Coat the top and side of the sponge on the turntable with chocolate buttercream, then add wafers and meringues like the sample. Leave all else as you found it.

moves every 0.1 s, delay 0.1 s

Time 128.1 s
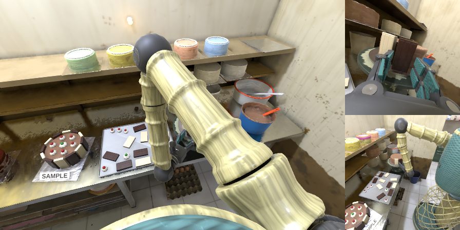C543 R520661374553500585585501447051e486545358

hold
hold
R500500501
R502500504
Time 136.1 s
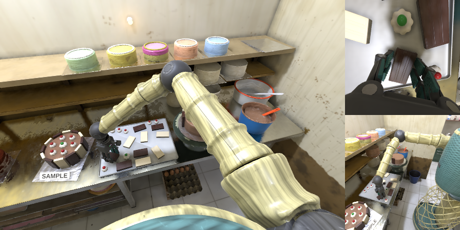C543 R407700370499600500473500404054e504570371

hold
hold
R500499500
R500492500500500500493
R501483500500499500504
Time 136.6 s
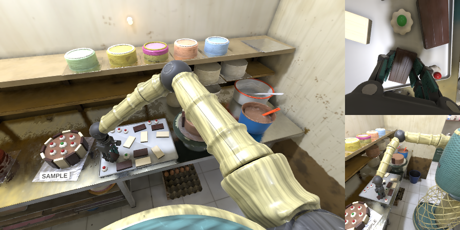C543 R407699370499600500473500404046e504570371

R505470499498498498500
R512461498497497495500
R521464498495494491500
R530471498492491488500
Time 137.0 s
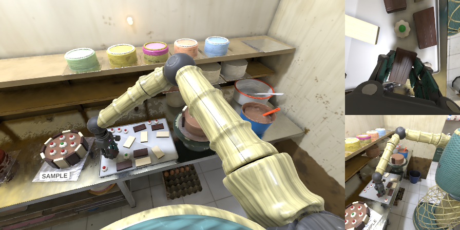C543 R410688370502600499476499403046e508562372

R534477498492490486500
R535479498493489485500
R535480497494488484500
R535479497495488484500
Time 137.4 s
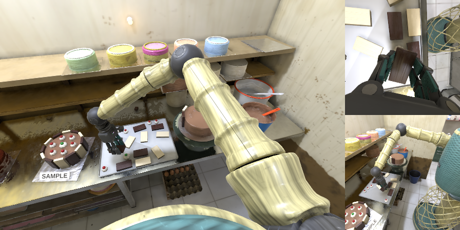C543 R424677369521597490490492401046e513556372

R535480498495488484500
R535482499496488484500
R535482499498487484500
R535483499499487484500
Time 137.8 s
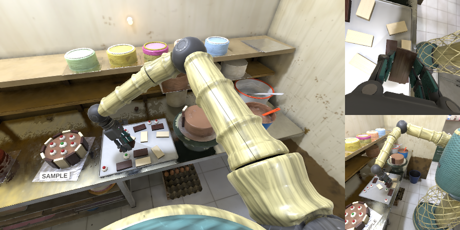C543 R439668368544589491505487401046e514550372

R534483499500487484500
R535484499500486485500
R535485500501486485500
R535486500502487485500
